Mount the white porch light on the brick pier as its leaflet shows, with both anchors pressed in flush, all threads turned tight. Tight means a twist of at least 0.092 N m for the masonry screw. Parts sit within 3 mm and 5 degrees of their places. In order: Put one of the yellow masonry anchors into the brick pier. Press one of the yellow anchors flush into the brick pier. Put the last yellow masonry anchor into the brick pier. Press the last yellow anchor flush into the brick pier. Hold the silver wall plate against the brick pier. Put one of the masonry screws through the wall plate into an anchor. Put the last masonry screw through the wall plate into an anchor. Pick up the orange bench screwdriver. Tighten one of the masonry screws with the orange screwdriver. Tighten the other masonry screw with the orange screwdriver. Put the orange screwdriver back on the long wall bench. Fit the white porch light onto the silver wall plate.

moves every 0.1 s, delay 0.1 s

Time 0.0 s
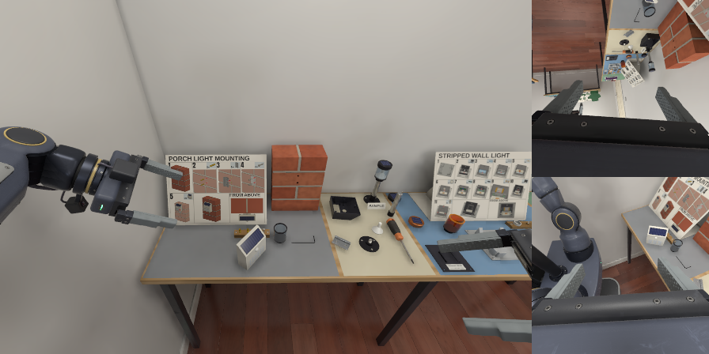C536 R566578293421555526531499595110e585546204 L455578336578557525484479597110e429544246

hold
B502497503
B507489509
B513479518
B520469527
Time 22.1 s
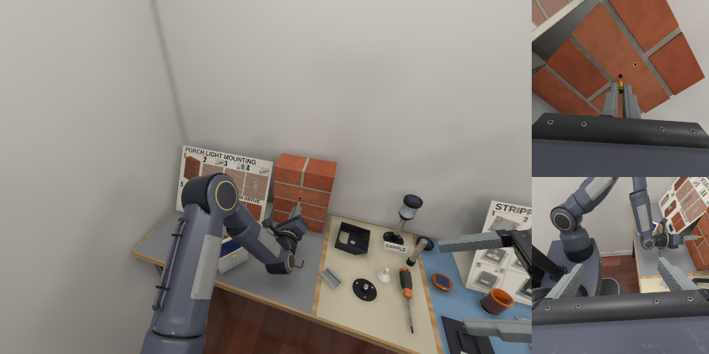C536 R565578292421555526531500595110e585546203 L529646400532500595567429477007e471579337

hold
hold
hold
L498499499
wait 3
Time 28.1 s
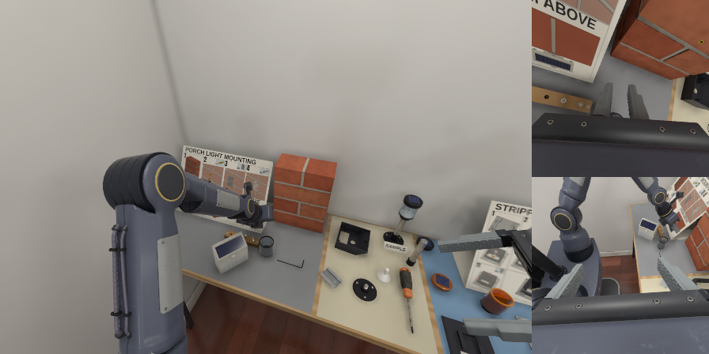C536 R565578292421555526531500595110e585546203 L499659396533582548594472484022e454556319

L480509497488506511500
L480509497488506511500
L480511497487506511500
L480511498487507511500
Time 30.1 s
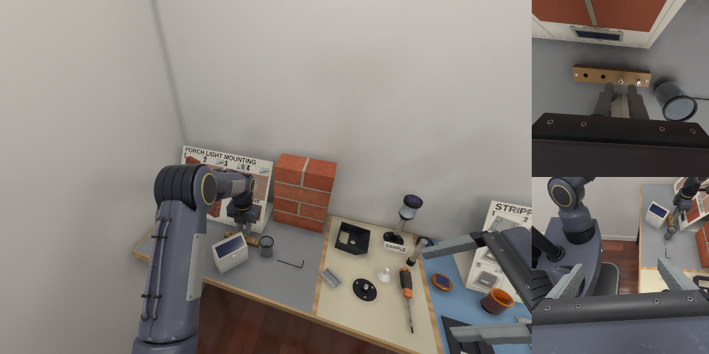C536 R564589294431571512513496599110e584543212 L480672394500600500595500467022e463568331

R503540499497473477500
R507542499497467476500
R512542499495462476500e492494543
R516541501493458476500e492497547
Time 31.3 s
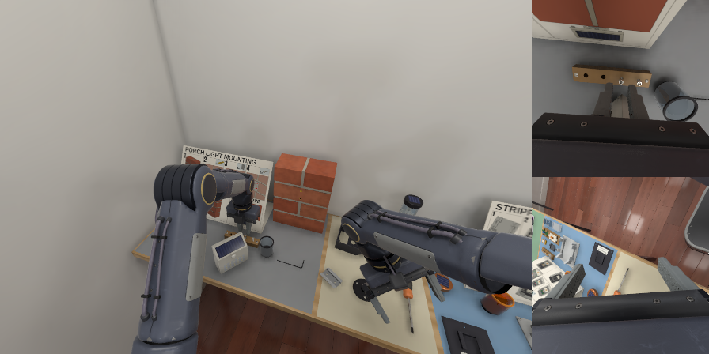C536 R580634310562572468422551463110e571549273 L480672393500600500595500467022e463568331

R484526543478450491500e487527543
R477527541479453492500e487529539
R471527538480456493500e488529534
R465528534482459493500e489530532
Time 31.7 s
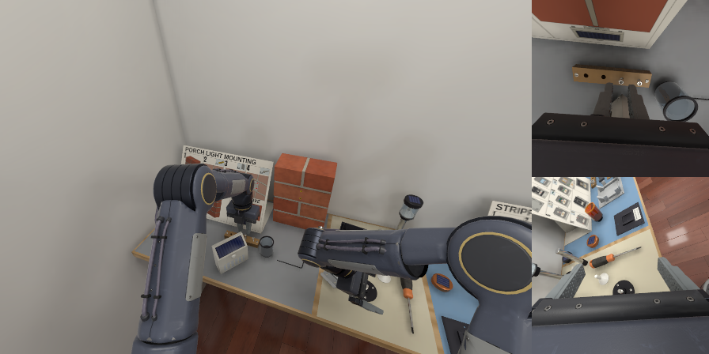C536 R572646329583556502479534408110e566561291 L480672393500600500595500467022e463568331

R463526528485464493500e490529527
R463525523487467494500e491527522
R464522519489471495500e492524518
R468518514491476496500e494521515
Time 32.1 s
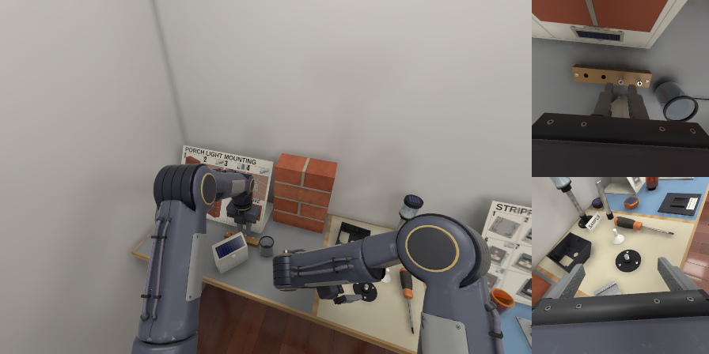C536 R556658341578552534533511406110e561573301 L480672393500600500595500467022e463568331

R473514509494481497500e496518512
R479512506495485498500e497514509
R486507503497490499500e498509505
R493503501499494499500e499504502
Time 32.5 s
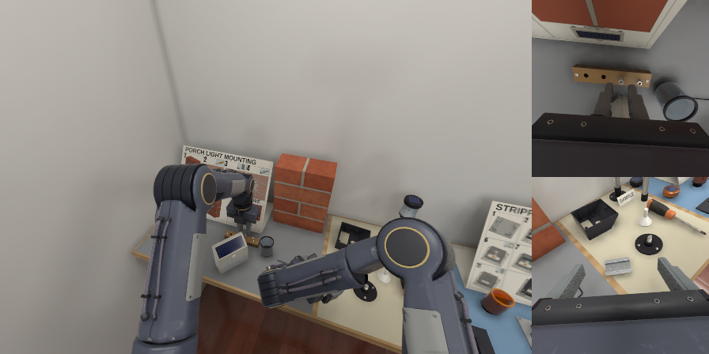C536 R545664345570553548557500418110e559580305 L480672393500600500595500467022e463568331

R498500500e500502501 L501499499
hold
hold
hold
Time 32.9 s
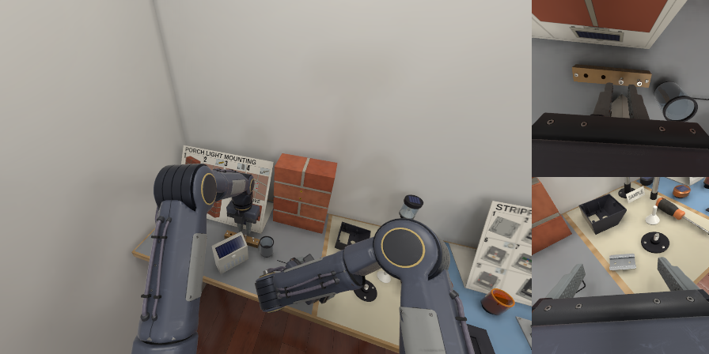C536 R544665346568553550559500419110e559580305 L480672393500600500595500467022e463568331

hold
R501499498
hold
R501499498
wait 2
R504505501500500500473
R507510503500500501471
R508512504
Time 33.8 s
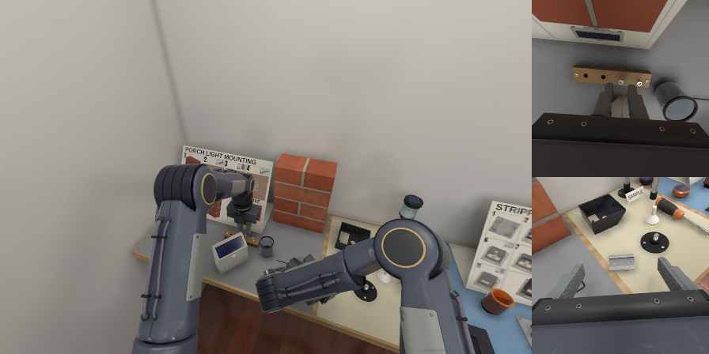C536 R545666346568553550559500419110e560581306 L480672393500600500595500467022e463568331

R507512504
R507511504
R507510504
R507511504500500500500
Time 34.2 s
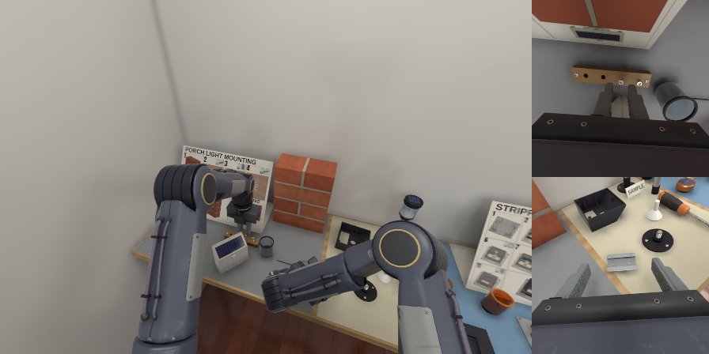C536 R548671348568553550559500419081e561584307 L480672393500600500595500467022e463568331

R506511503
R504506501
hold
hold
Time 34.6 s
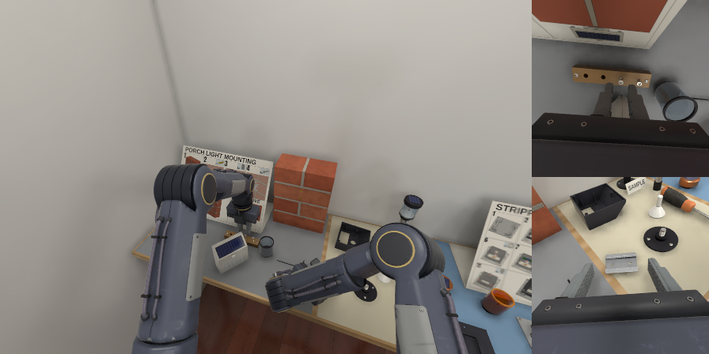C536 R550675350568553550559500419081e561586308 L480672393500600500595500467022e463568331

hold
R504507502
R508515505
R509517506e504516506
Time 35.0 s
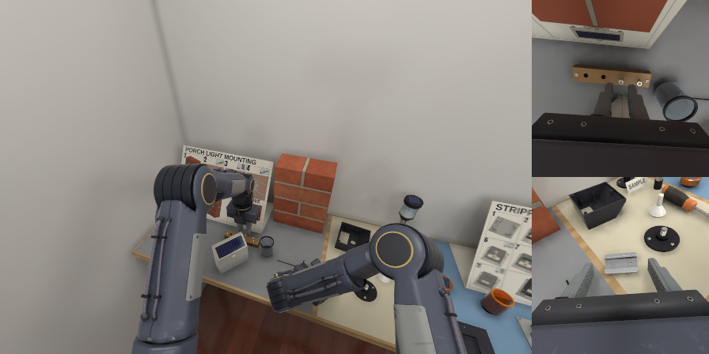C536 R551679351568553550559500419081e562588309 L480672393500600500595500467022e463568331

R507514504500500499500
R506512502
R504509502
R502505501
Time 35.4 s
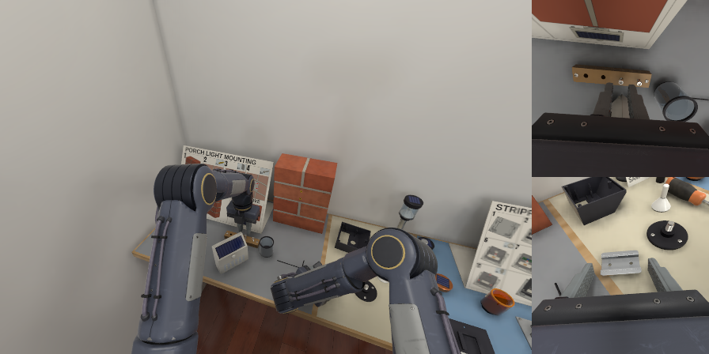C536 R554684353569553550559499419081e562593311 L480672393500600500595500467022e463568331

hold
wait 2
R500499499500500501460
R500499499500500500460
R501499499500500500460
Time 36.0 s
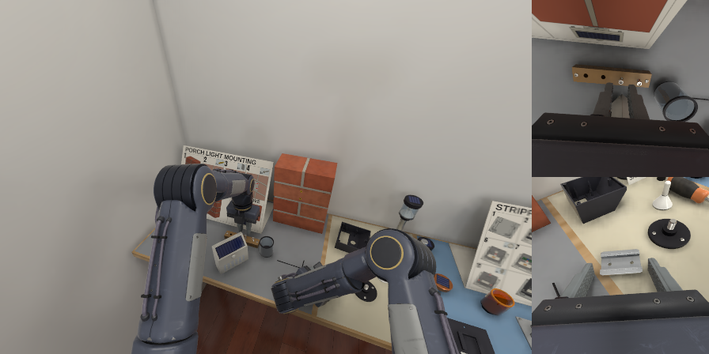C536 R554685353568553550559500419081e562593311 L480672393500600500595500467022e463568331

R501499499500500500460
R500499499500500500460
R500499499501500500490
R500500499501500500490
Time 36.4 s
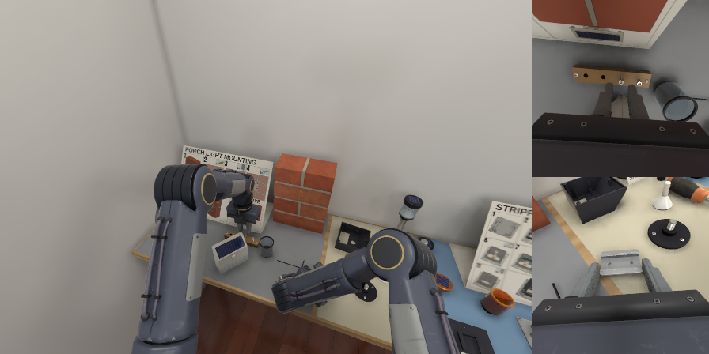C536 R554685353569553550559499419063e562593311 L480672393500600500595500467022e463568331

R501500499500500500490
hold
hold
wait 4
R500488499
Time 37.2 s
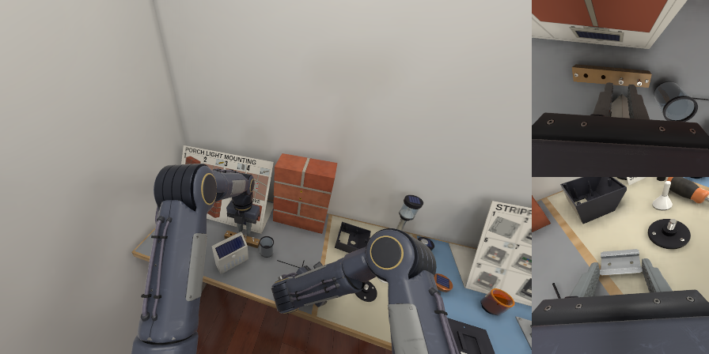C536 R554685353569553550559499419063e562593311 L480672393500600500595500467022e463568331

R500477499500501502500
R500477499499505506500
R501485499499508509500e516491494
R501490501499511511500
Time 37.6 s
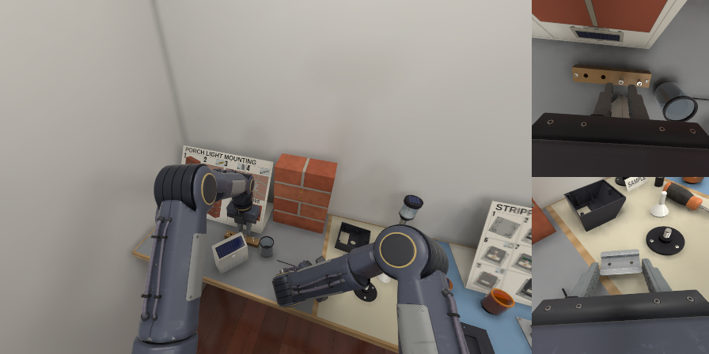C536 R554677353568557546555502416063e567587308 L480672393500600500595500467022e463568331

R501492501498512513500
R500493501498512514500
R500493501498512514500
R500494501498512514500
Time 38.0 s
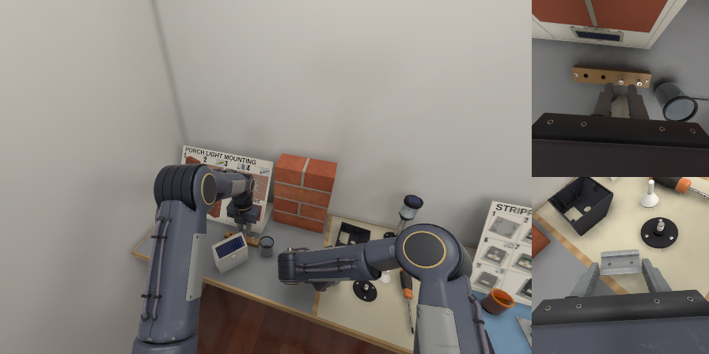C536 R554674354562571533538509408063e574585305 L480672393500600500595500467022e463568331

R499494502498512514500
R500494503498513514500
R500494502498513514500
R499493503498512514500e517505496
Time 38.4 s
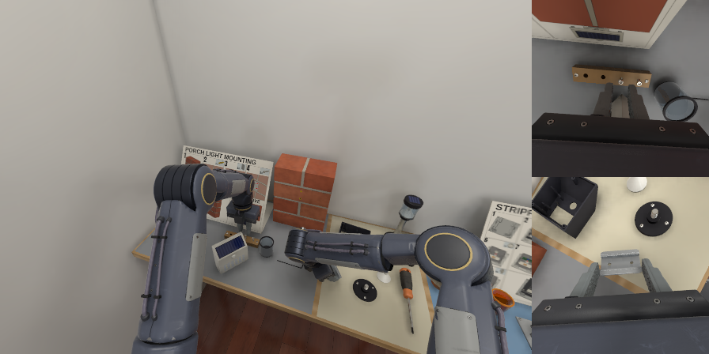C536 R553672355551584519518511402063e580584303 L480672393500600500595500467022e463568331

R499493503498512514500
R499494503498512513500
R499494504498512514500
R499494504498512514500
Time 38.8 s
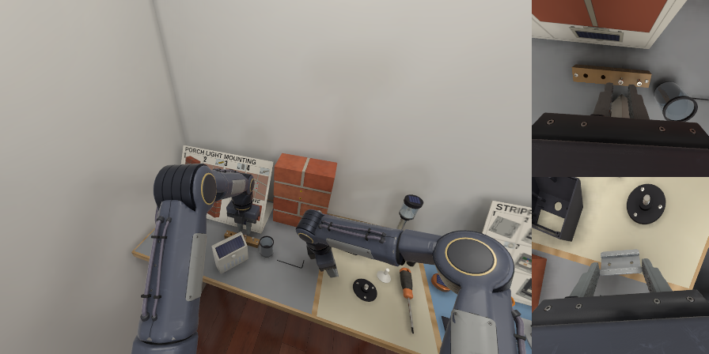C536 R553669357534594508497510401063e587586302 L480672393500600500595500467022e463568331

R499494504498512514500
R498494505499512514500
R499494505498513514500
R499494505498513514500
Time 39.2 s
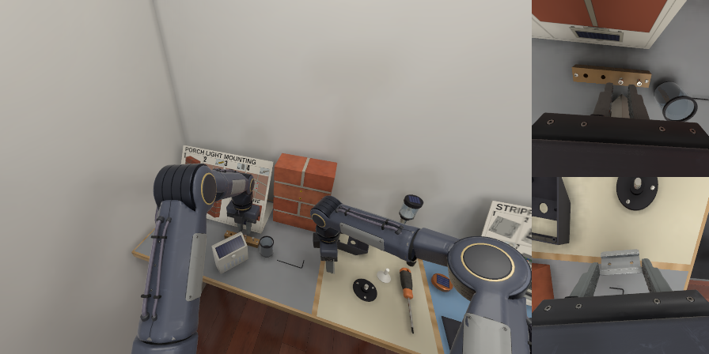C536 R552666359515599501477504403063e592588300 L480672393500600500595500467022e463568331

R498494506498512514500
R498493506498512513500e512514499
R498493506498512514500e512513498
R498494506498512514500e511511497
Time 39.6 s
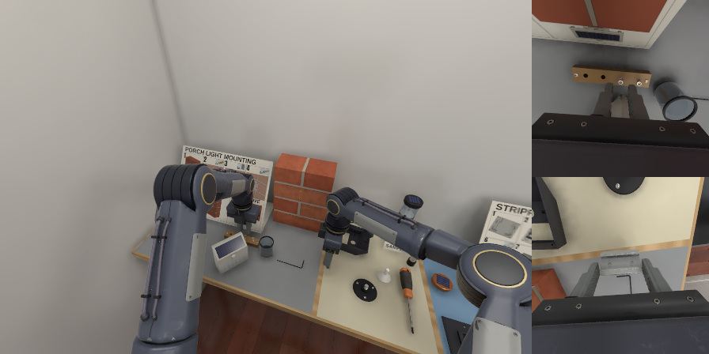C536 R551664362494600496459494409063e597593299 L480672393500600500595500467022e463568331

R498493506498512514500
R498493507498513514500
R498493508498513514500
R498493507498512513500
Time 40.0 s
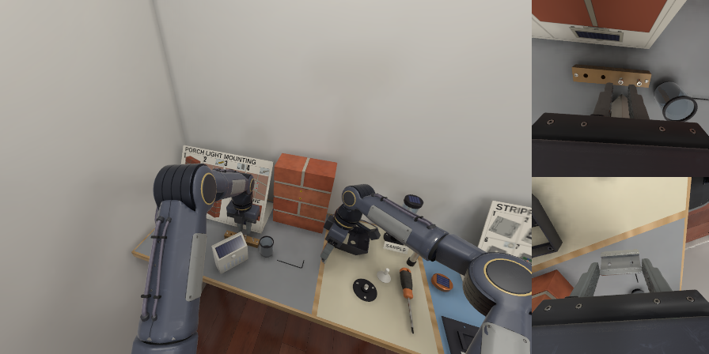C536 R550661366472596497445481418063e601597297 L480672393500600500595500467022e463568331

R498493507499512514500
R498493508499512514500
R498493508498512514500
R498493508498512514500
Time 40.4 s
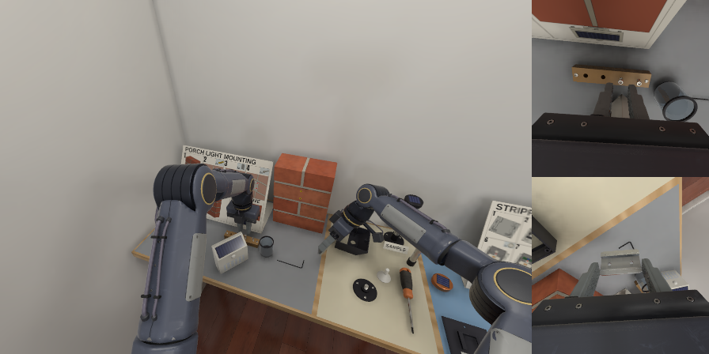C536 R549658370452588501437467430063e606601296 L480672393500600500595500467022e462568331

R498492508498512514500
R498492508498513514500
R498492509498513514500e510517495
R498493509498512514500
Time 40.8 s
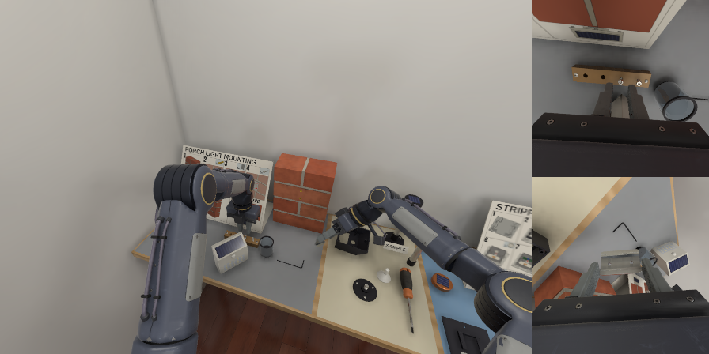C536 R549655374436576509433451444063e610607293 L480672393500600500595500467022e463568331

R499493510498512514500
R498492509499512514500
R499492509499513514500
R499492509498512514500
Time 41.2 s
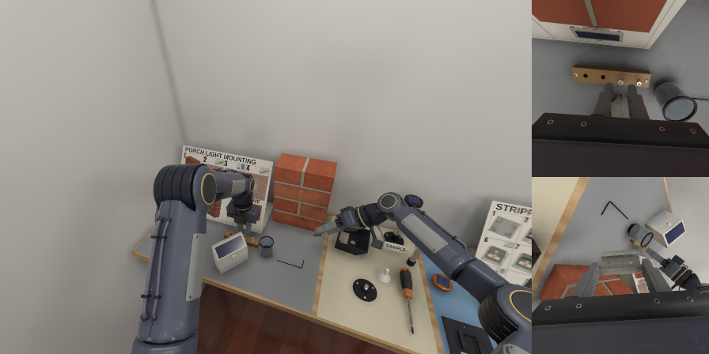C536 R548652378424562520436436458063e614613290 L480672393500600500595500467022e463568331

R499492510498512514500
R498493510498513514500
R499493510498513514500
R499493510498512514500
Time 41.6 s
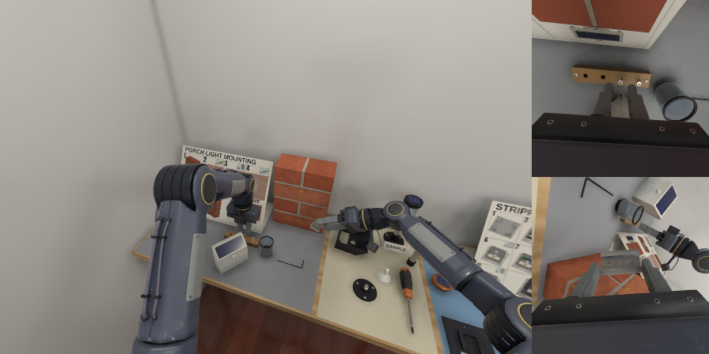C536 R547649383418546533445421472063e617619288 L480672393500600500595500467022e462568331

R499492510499512513500
R499492510499512514500
R500493510498512514500
R499494510498512514500
